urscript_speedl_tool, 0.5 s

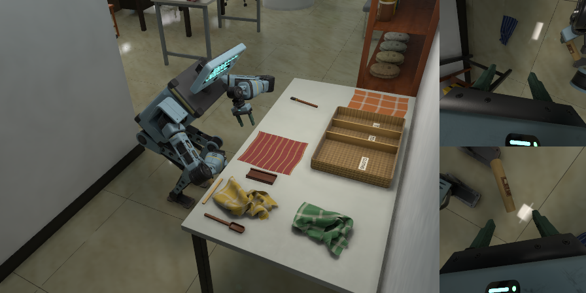R -108 1536 1746, -5 97 25, 96 -2 29, 80. L 84 1177 1778, 32 93 -17, -82 36 44, 69. Base. Camera 1825, -4 60 80, 100 7 0

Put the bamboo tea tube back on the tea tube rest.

speedl(in_tool([0.025, -0.025, 0.137, 0.10, 0.09, -0.15]), a=5) # right
rq_move(53) # right
speedl(in_tool([0.000, 0.000, 0.000, 0.00, 0.00, 0.00]), a=5) # left
rq_move(95) # left
set_base([0.000, 0.000, 0.000])
